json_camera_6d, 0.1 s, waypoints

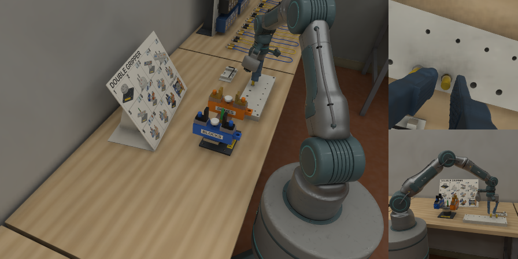R 275 -233 1400, -3 74 67, -39 61 -69, 21. Base. Camera 1695, 3 -74 -67
{"arm": {"position": [0.275, -0.233, 1.400], "rotation": [0.920, 0.281, -0.274, -0.392, 0.608, -0.691], "gripper": 0.021}, "base": [0.000, 0.000, 0.000]}

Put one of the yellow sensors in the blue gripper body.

{"arm": {"position": [0.275, -0.231, 1.403], "rotation": [0.920, 0.282, -0.274, -0.392, 0.609, -0.689], "gripper": 0.021}, "base": [0.000, 0.000, 0.000]}
